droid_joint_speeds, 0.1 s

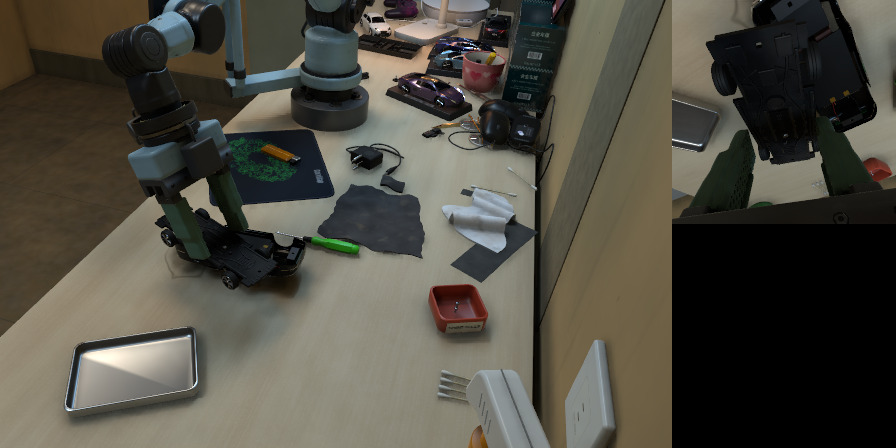R joints 51 48 110 23 87 -77, 402 -360 91, 33 20 -92, -45 89 3, 53. Camera 901 -485 484, -70 40 -60, 47 88 4

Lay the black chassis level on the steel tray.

[-0.01, 0.02, -0.02, -0.02, -0.01, 0.08, 0.48]
